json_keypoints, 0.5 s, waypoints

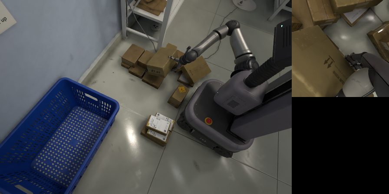R 498 -107 227, 90 6 -43, -43 -2 -90, 81, tips 14 -13 102, 17 96 100, 3 95 103, -11 95 99. Base. Camera 287 652 1104, 19 -41 -89, -81 -58 10
{"arm": {"points": [390.2, -114.1, 279.2, 519.9, -106.2, 272.8, 476.6, -108.7, 182.0], "thumb": [14.1, -12.6, 101.7], "index": [17.4, 96.2, 100.0], "middle": [3.2, 94.7, 102.6], "ring": [-10.7, 95.0, 99.3]}, "base": [0.0, 0.0, 0.000]}

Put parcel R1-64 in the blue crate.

{"arm": {"points": [422.1, -147.2, 374.9, 544.6, -110.1, 398.4, 527.5, -128.2, 300.9], "thumb": [9.5, 8.4, 104.7], "index": [17.1, 73.4, 105.9], "middle": [4.3, 78.7, 105.6], "ring": [-10.5, 87.5, 101.8]}}
